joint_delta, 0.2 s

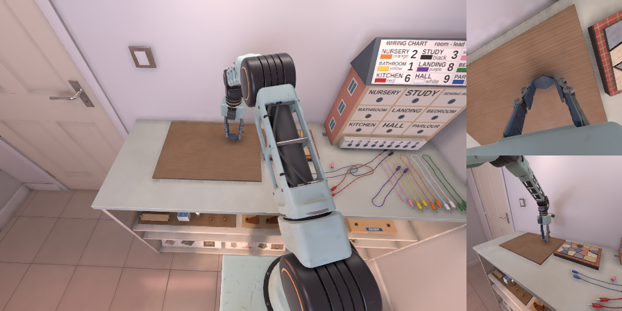R joints -15 61 -1 64 1 55 24, 651 154 50, 1 0 -100, -19 -98 0, 47. Torso joints 437. Base. Camera -4 137 706, 62 2 -78, 3 -100 0

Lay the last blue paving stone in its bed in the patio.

R517480483504517522545495 B500500500
